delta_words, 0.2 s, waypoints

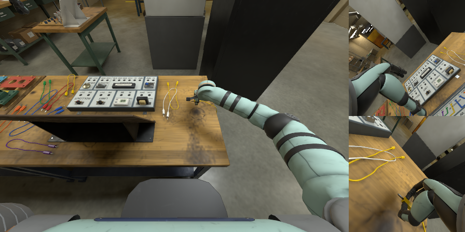R 130 531 487, 0 100 0, 0 0 100, 3, tips 14 27 90, 16 47 91, 5 38 53. L -356 74 312, 0 100 0, 0 0 -100, 81, tips 13 10 103, 18 -89 104, 3 -90 105. Base. Head 0 49. Camera 568, 0 81 58, 100 0 0

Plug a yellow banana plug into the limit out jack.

R down 21 away 5 tipaway 0 close 2t501507497i501494497m500500500 L right 0 tipaway 0 B500500500 E500499
